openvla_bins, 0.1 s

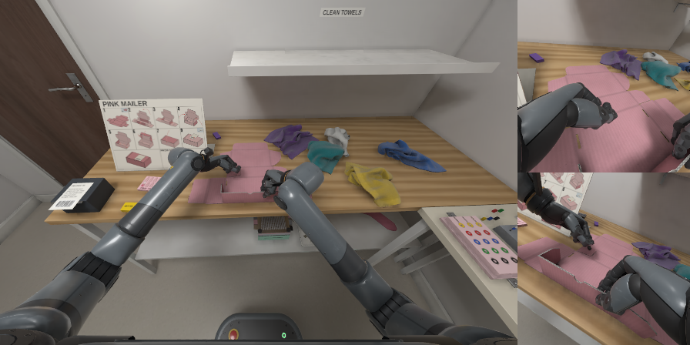R 24 73 632, -34 69 64, -15 -71 69, 0, tips 17 38 123, 24 52 124, 6 51 124, -13 49 120. L -89 8 704, 69 63 36, -12 59 -80, 0, tips 39 -61 103, 25 -44 65, 6 -40 65, -18 -112 119. Base. Head 0 46. Camera 563, 0 -70 -72

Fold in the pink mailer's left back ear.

128 128 128 128 128 128 0 128 128 128 128 128 128 128 128 128 128 128 128 128 127 127 128 128 128 0 128 128 128 128 128 128 128 128 128 128 130 130 128 128 128 128 128
